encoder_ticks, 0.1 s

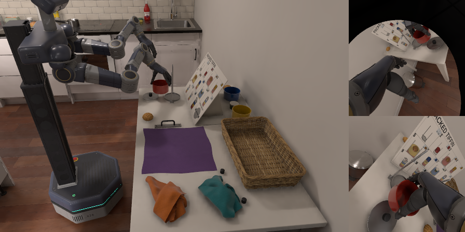R joints 10 78 -75 76 36 -99 73, 590 -57 939, -4 -10 -99, 94 -34 0, 96, tips 15 -13 123, 21 103 125, 4 101 126, -12 100 121, -28 96 106. L joints -22 88 71 77 -44 -116 -94, 559 222 1023, 0 0 -100, -58 82 0, 96, tips 15 12 123, 21 -106 124, 4 -106 125, -13 -107 122, -28 -104 102. Torso joints 531. Base. Camera 245 -1392 1604, 26 79 -55, 95 -31 0
2163,2934,1199,2911,2459,918,2879,96,15,-13,123,21,103,125,4,101,126,-12,100,121,-28,96,106,1801,3051,2853,2926,1546,729,984,96,15,12,123,21,-106,124,4,-106,125,-13,-107,122,-28,-104,102,531,0,0,2048

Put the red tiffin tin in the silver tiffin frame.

2162,2935,1199,2907,2459,919,2877,85,13,8,127,19,95,127,5,91,125,-12,97,122,-28,96,106,1801,3051,2853,2926,1546,729,983,96,15,12,123,21,-106,124,4,-106,125,-13,-107,122,-28,-104,102,531,0,0,2048
